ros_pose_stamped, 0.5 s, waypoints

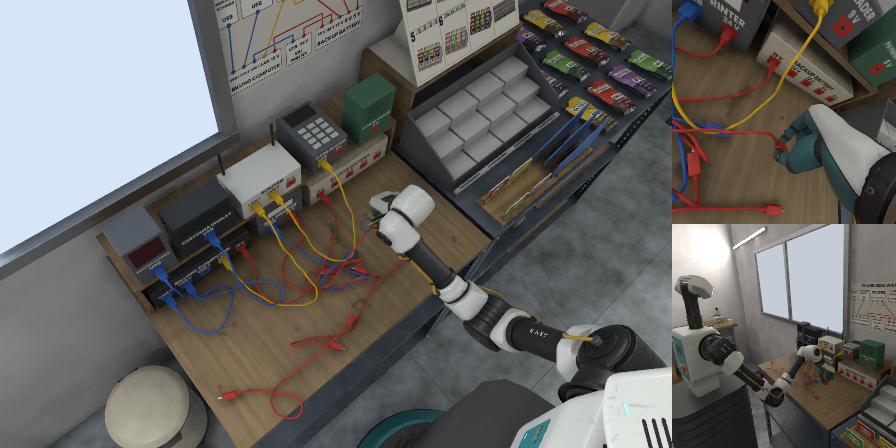R 525 -361 883, -14 2 -99, 86 -48 -13, 1, tips 15 34 124, 16 56 125, 7 45 62, -10 43 56, -22 42 51. Base. Camera 296 249 1967, 26 -43 -86, -81 -58 5
pose: {position: {x: 0.5254, y: -0.3612, z: 0.8830}, orientation: {x: -0.860, y: -0.506, z: 0.056, w: 0.045}}
gripper: {position: 0.0012}
thumb: {thumb_x: 0.0152, thumb_y: 0.0344, thumb_z: 0.1242}
index: {index_x: 0.0163, index_y: 0.0562, index_z: 0.1255}
middle: {middle_x: 0.0066, middle_y: 0.0450, middle_z: 0.0623}
ring: {ring_x: -0.0101, ring_y: 0.0432, ring_z: 0.0559}
little: {little_x: -0.0219, little_y: 0.0415, little_z: 0.0512}
base: {forward: 0.0000, left: 0.0000, turn_left: 0.000}

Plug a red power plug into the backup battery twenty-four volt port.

pose: {position: {x: 0.5385, y: -0.3984, z: 0.8817}, orientation: {x: -0.750, y: -0.658, z: 0.060, w: 0.021}}
gripper: {position: 0.0001}
thumb: {thumb_x: 0.0183, thumb_y: 0.0621, thumb_z: 0.1126}
index: {index_x: 0.0209, index_y: 0.0306, index_z: 0.1134}
middle: {middle_x: 0.0065, middle_y: 0.0444, middle_z: 0.0629}
ring: {ring_x: -0.0102, ring_y: 0.0435, ring_z: 0.0557}
little: {little_x: -0.0210, little_y: 0.0402, little_z: 0.0524}
base: {forward: -0.0001, left: -0.0002, turn_left: 0.000}
